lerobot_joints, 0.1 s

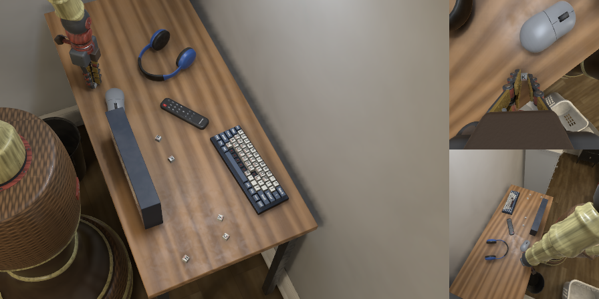R joints -65 26 45 93 -1 15 91, 231 436 29, 0 0 -100, -42 -91 0, 15. Torso joints 283. Base. Camera 456 -691 1401, 11 51 -85, 99 -13 5
{"j1.pos": -65.4, "j2.pos": 26.2, "j3.pos": 45.3, "j4.pos": 93.1, "j5.pos": -1.1, "j6.pos": 15.1, "j7.pos": 91.3, "grip.pos": 11, "t1.pos": 283.3, "forward.pos": 0.0, "left.pos": 0.0, "turn_left.pos": 0.0}

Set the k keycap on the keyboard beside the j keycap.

{"j1.pos": -65.4, "j2.pos": 23.9, "j3.pos": 44.7, "j4.pos": 94.5, "j5.pos": -1.0, "j6.pos": 16.5, "j7.pos": 91.1, "grip.pos": 11, "t1.pos": 283.4, "forward.pos": 0.1, "left.pos": 0.2, "turn_left.pos": 0.0}
